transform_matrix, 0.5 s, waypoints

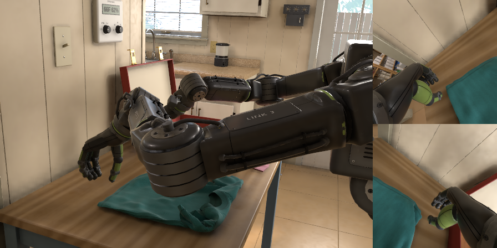R 592 -115 95, 3 0 -100, 100 0 3, 27, tips 15 26 124, 21 67 126, 4 68 125, -12 68 121, -28 71 109. L 606 129 93, 3 1 -100, -100 1 -3, 27, tips 15 -26 124, 21 -68 125, 4 -68 125, -13 -68 121, -28 -71 109. Base. Camera 124 806 461, 36 -89 -27, -92 -38 4
right matrix: 0.005 0.999 0.034 0.592 1.000 -0.005 0.000 -0.115 0.000 0.034 -0.999 0.095; gripper: 0.027; thumb: 0.015 0.026 0.124; index: 0.021 0.067 0.126; middle: 0.004 0.068 0.125; ring: -0.012 0.068 0.121; little: -0.028 0.071 0.109
left matrix: -0.006 -0.999 0.031 0.606 -1.000 0.006 0.009 0.129 -0.009 -0.031 -0.999 0.093; gripper: 0.027; thumb: 0.015 -0.026 0.124; index: 0.021 -0.068 0.125; middle: 0.004 -0.068 0.125; ring: -0.013 -0.068 0.121; little: -0.028 -0.071 0.109
base: 0.000 0.000 0.000

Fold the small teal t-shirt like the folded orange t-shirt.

right matrix: 0.005 0.999 0.037 0.587 1.000 -0.005 0.000 -0.109 0.000 0.037 -0.999 0.070; gripper: 0.025; thumb: 0.015 0.027 0.124; index: 0.021 0.065 0.126; middle: 0.004 0.066 0.125; ring: -0.012 0.066 0.121; little: -0.028 0.069 0.109
left matrix: 0.004 -0.999 0.032 0.603 -1.000 -0.004 0.011 0.126 -0.011 -0.032 -0.999 0.068; index: 0.020 -0.068 0.125; middle: 0.004 -0.067 0.125; ring: -0.013 -0.067 0.121; little: -0.028 -0.069 0.109
